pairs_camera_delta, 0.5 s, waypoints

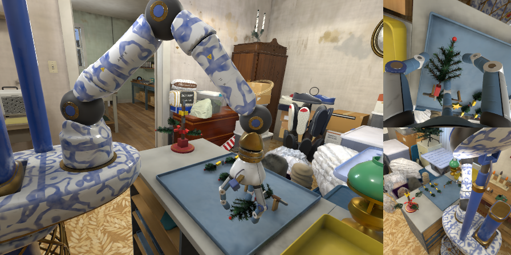R 144 221 526, -4 96 29, -41 -28 87, 75, tips 0 -48 146, 36 21 147, -40 23 147. Base. Camera 456, 5 -95 -29

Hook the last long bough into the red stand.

position x=-12 y=-58 z=+89 rotation rx=-3.2 ry=+25.0 rz=+9.1 grip=-15 thumb thumb_x=+0 thumb_y=+8 thumb_z=-1 index index_x=-8 index_y=-5 index_z=-1 middle middle_x=+8 middle_y=-7 middle_z=-2 | base forward=+0 left=+1 turn_left=+0.0
